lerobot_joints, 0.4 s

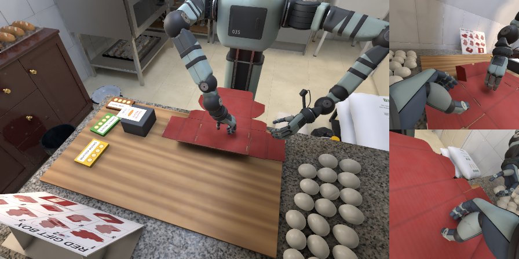R joints 100 3 40 83 19 -32 -106, 421 -1 792, -6 -23 -97, -36 91 -20, 32, tips 13 18 105, 17 61 106, 3 64 106, -11 61 102. L joints 98 72 25 113 -24 -12 -47, 404 204 846, -7 -83 -55, -100 9 0, 44, tips 13 -11 105, 18 -67 105, 3 -69 105, -11 -72 102. Torso joints 733. Base. Camera 1075 95 1514, -63 -22 -75, -31 95 -2
{"right_j1.pos": 100.4, "right_j2.pos": 2.8, "right_j3.pos": 40.3, "right_j4.pos": 83.4, "right_j5.pos": 19.0, "right_j6.pos": -32.1, "right_j7.pos": -106.3, "right_grip.pos": 40, "right_thumb_x.pos": 13.0, "right_thumb_y.pos": 17.7, "right_thumb_z.pos": 104.5, "right_index_x.pos": 17.1, "right_index_y.pos": 61.1, "right_index_z.pos": 105.6, "right_middle_x.pos": 3.2, "right_middle_y.pos": 64.1, "right_middle_z.pos": 106.4, "right_ring_x.pos": -11.0, "right_ring_y.pos": 61.1, "right_ring_z.pos": 102.4, "left_j1.pos": 98.2, "left_j2.pos": 71.8, "left_j3.pos": 25.1, "left_j4.pos": 112.9, "left_j5.pos": -23.7, "left_j6.pos": -11.6, "left_j7.pos": -47.0, "left_grip.pos": 55, "left_thumb_x.pos": 12.7, "left_thumb_y.pos": -11.3, "left_thumb_z.pos": 105.2, "left_index_x.pos": 17.7, "left_index_y.pos": -67.1, "left_index_z.pos": 105.4, "left_middle_x.pos": 3.1, "left_middle_y.pos": -68.8, "left_middle_z.pos": 105.3, "left_ring_x.pos": -10.9, "left_ring_y.pos": -71.7, "left_ring_z.pos": 102.4, "t1.pos": 733.2, "forward.pos": 0.0, "left.pos": 0.0, "turn_left.pos": 0.0}

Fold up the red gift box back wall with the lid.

{"right_j1.pos": 97.1, "right_j2.pos": -3.4, "right_j3.pos": 36.7, "right_j4.pos": 72.8, "right_j5.pos": 16.8, "right_j6.pos": -42.9, "right_j7.pos": -114.2, "right_grip.pos": 39, "right_thumb_x.pos": 12.9, "right_thumb_y.pos": 17.8, "right_thumb_z.pos": 104.5, "right_index_x.pos": 17.1, "right_index_y.pos": 61.0, "right_index_z.pos": 105.7, "right_middle_x.pos": 3.2, "right_middle_y.pos": 61.5, "right_middle_z.pos": 105.1, "right_ring_x.pos": -11.0, "right_ring_y.pos": 61.0, "right_ring_z.pos": 102.4, "left_j1.pos": 66.6, "left_j2.pos": 72.2, "left_j3.pos": 23.3, "left_j4.pos": 114.3, "left_j5.pos": -57.2, "left_j6.pos": -17.3, "left_j7.pos": -53.6, "left_grip.pos": 62, "left_thumb_x.pos": 12.7, "left_thumb_y.pos": -8.2, "left_thumb_z.pos": 105.0, "left_index_x.pos": 17.7, "left_index_y.pos": -70.8, "left_index_z.pos": 105.4, "left_middle_x.pos": 3.1, "left_middle_y.pos": -69.8, "left_middle_z.pos": 105.4, "left_ring_x.pos": -10.9, "left_ring_y.pos": -70.8, "left_ring_z.pos": 102.4, "t1.pos": 733.3, "forward.pos": 0.0, "left.pos": 0.0, "turn_left.pos": 0.0}
